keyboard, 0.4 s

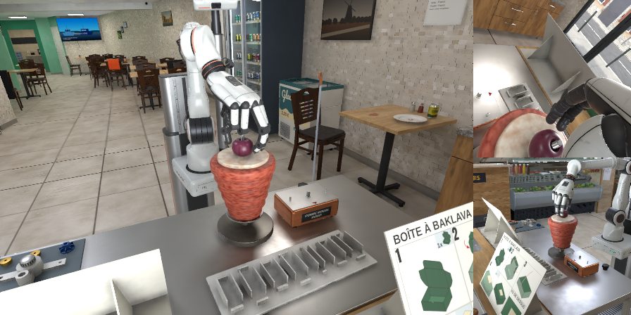R 7 274 733, -3 100 -6, 78 -2 -62, 84, tips 21 14 177, 34 119 178, 8 119 178, -14 58 92, -31 56 84. Camera 571, -2 40 91, 100 4 0

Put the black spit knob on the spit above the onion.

> r14 w1 ring 0 0 1
